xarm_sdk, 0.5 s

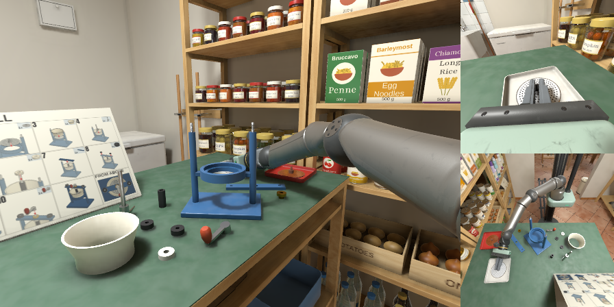R 799 -504 33, 94 -18 -28, -19 -98 1, 7. Base. Camera 166 212 292, 65 -73 -22, -75 -66 -2
arm.set_servo_cartesian([799.4, -504.0, 33.4, 178.9, -73.9, -9.8])
arm.set_gripper_position(54)
base.move(0.0, 0.0, 0.0)

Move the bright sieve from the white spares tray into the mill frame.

arm.set_servo_cartesian([799.5, -504.1, 51.1, 178.9, -73.9, -9.8])
arm.set_gripper_position(0)
base.move(-0.2, 0.0, 0.0)
